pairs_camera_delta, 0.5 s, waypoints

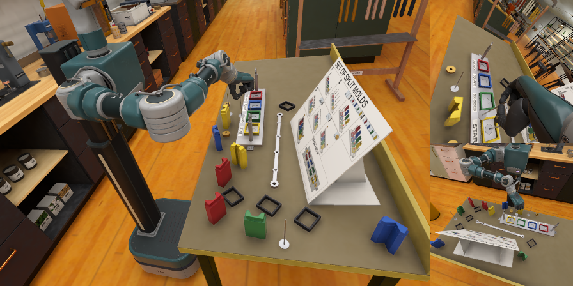R 104 -181 969, 21 71 67, 65 -62 44, 0, tips 17 37 106, 19 52 108, 7 44 70, -10 41 62, -21 40 56. Base. Camera 1481, -14 -77 -62

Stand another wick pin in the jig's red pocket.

position x=+68 y=-126 z=+136 rotation rx=+0.2 ry=+0.2 rz=-0.2 thumb thumb_x=+0 thumb_y=+1 thumb_z=-1 index index_x=+0 index_y=-1 index_z=-1 middle middle_x=+0 middle_y=+0 middle_z=+0 ring ring_x=+0 ring_y=+0 ring_z=+0 little little_x=+1 little_y=+0 little_z=+0
